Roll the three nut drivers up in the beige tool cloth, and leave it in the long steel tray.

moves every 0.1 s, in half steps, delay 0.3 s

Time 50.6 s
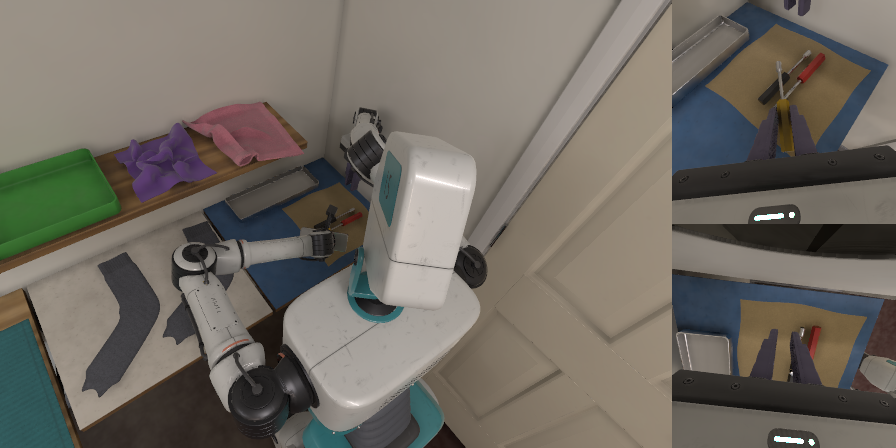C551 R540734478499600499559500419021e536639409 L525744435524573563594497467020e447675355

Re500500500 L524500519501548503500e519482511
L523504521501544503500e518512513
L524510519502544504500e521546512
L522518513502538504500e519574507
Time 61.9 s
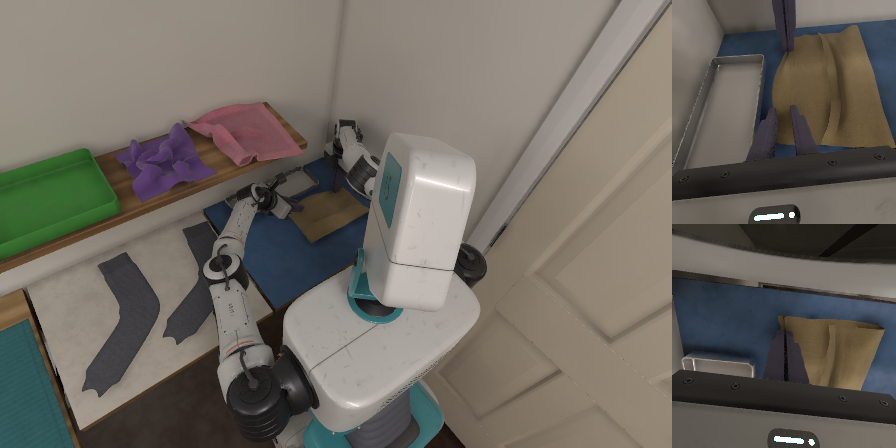C551 R530754493499600500559500419002e539665421 L498752468550569552572500431012e462691360

L500506496499500502495
hold
hold
hold
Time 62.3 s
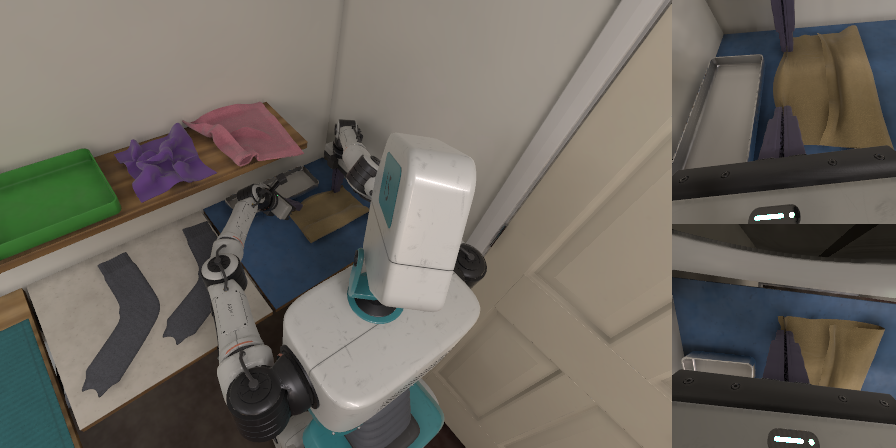C551 R530754493499600500559500419002e539665421 L499752468550569553572501431002e461691359

hold
hold
hold
R509480489 L506478490
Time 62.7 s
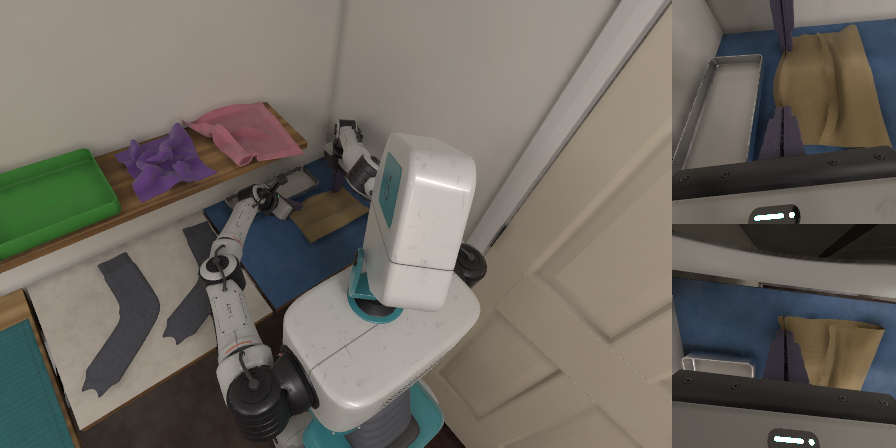C551 R530754493499600500559500419002e539665421 L499752468550569553572501431002e460691359

R520454475 L516452477497502501500
R532444454 L534444455497508501500
R548456435 L548458435496514502500
R557476424497500501500 L553478427495516504500
R560490419e479448453 L553490427495516504500
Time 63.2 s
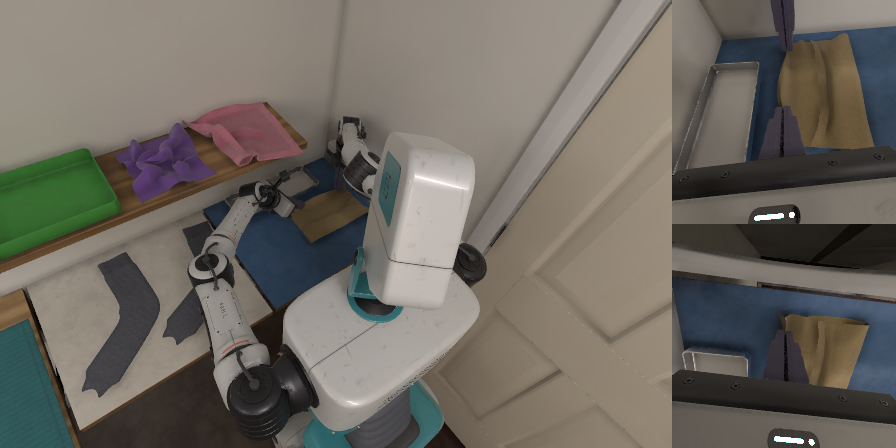C551 R534747487499600500559501419002e534656416 L503744463550570551571500429002e452686356

R562502420497500501500e494446464 L554502430495516504500e478476487
R560508424e505446475 L552510433495514504500
R551516430e510454483 L548516440
R542524441e510472492 L540524445497504501500
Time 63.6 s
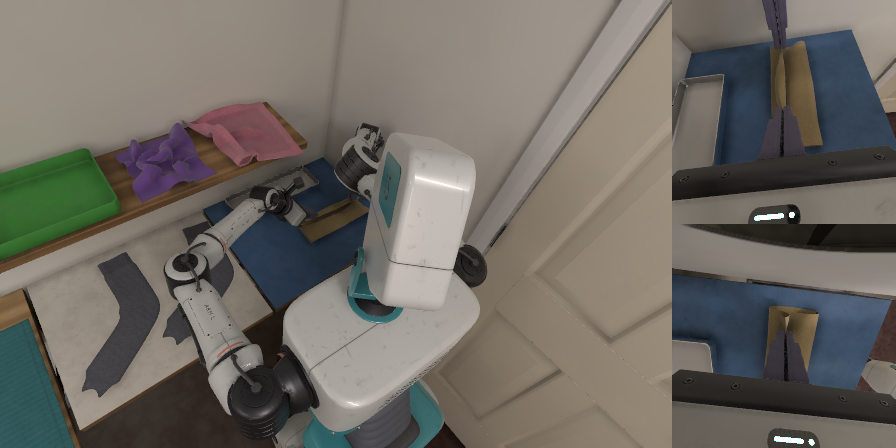C551 R548744468498600500559501419002e530644405 L515742445553574542561501421002e444680352

R533532457 L531532456
R523534469498500499522 L523534469500502500522
R513522482 L512522484
hold
